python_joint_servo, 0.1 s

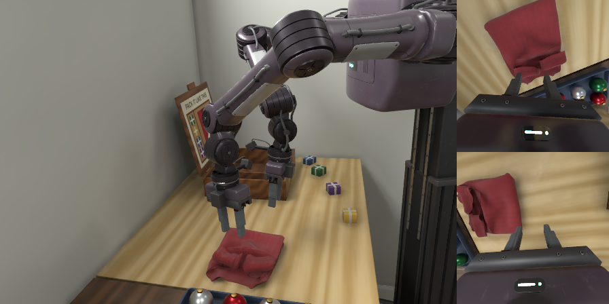R joints 89 11 -121 108 -58 -18 30, 368 -11 111, 14 4 -99, -44 -89 -10, 45. L joints 94 16 -128 80 -59 11 16, 502 127 112, -6 7 -100, -65 75 9, 45. Torso joints 810. Base. Camera 546 934 604, -6 -94 -33, -99 9 -8
right.servo_j([1.558, 0.200, -2.117, 1.880, -1.012, -0.322, 0.521])
right.gripper.move(0.045)
left.servo_j([1.638, 0.278, -2.234, 1.400, -1.030, 0.184, 0.284])
left.gripper.move(0.045)
torso.move(0.810)
base.move(0.000, 0.000, 0.000)

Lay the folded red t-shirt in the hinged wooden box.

right.servo_j([1.550, 0.184, -2.128, 1.881, -1.011, -0.344, 0.536])
left.servo_j([1.609, 0.256, -2.208, 1.353, -1.053, 0.176, 0.117])
torso.move(0.814)
